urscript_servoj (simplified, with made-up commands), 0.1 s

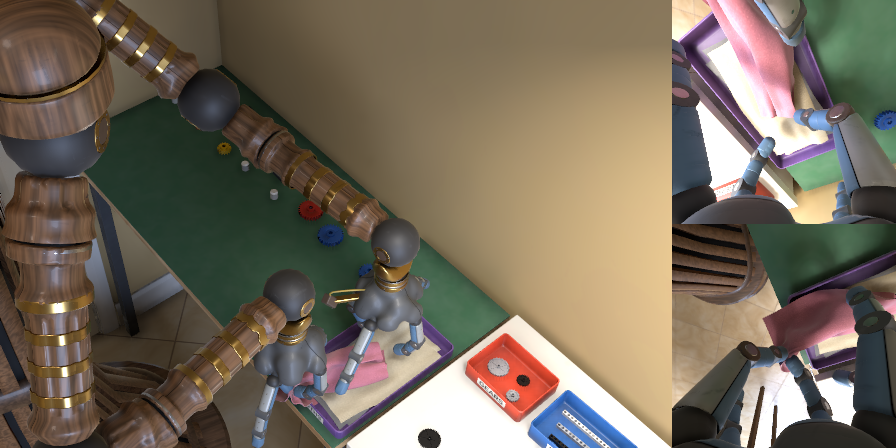R joints -59 -39 41 123 24 -91 78, 355 -309 872, 0 0 -100, 62 -78 0, 1, tips 0 -6 175, 116 0 177, 2 15 174, -115 0 177. L joints -23 42 -54 53 33 -82 5, 561 -272 862, 0 0 -100, -52 85 0, 45, tips 0 33 179, 146 0 158, 0 -32 179, -146 0 157. Torso joints 574. Base. Camera 47 -1104 2297, 29 59 -75, 91 -41 3
right: servoj([-1.0381, -0.6772, 0.7098, 2.1454, 0.4201, -1.5908, 1.3578])
right: rq_move(254)
right: set_thumb([0.000, -0.006, 0.175])
right: set_index([0.116, 0.000, 0.177])
right: set_middle([0.002, 0.015, 0.174])
right: set_ring([-0.115, 0.000, 0.177])
left: servoj([-0.4038, 0.7354, -0.9452, 0.9223, 0.5831, -1.4295, 0.0937])
left: rq_move(196)
left: set_thumb([0.000, 0.033, 0.179])
left: set_index([0.146, 0.000, 0.158])
left: set_middle([0.000, -0.032, 0.179])
left: set_ring([-0.146, 0.000, 0.157])
set_torso([0.574])
set_base([0.000, 0.000, 0.0000])

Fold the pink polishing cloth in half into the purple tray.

right: servoj([-1.0192, -0.6892, 0.7000, 2.1339, 0.4132, -1.5672, 1.3576])
right: rq_move(255)
right: set_thumb([0.000, -0.001, 0.172])
right: set_middle([0.000, 0.007, 0.170])
left: servoj([-0.4050, 0.7334, -0.9454, 0.9225, 0.5819, -1.4284, 0.0957])
left: set_thumb([0.000, 0.032, 0.178])
left: set_middle([0.000, -0.033, 0.179])
set_base([0.000, 0.000, -0.0005])
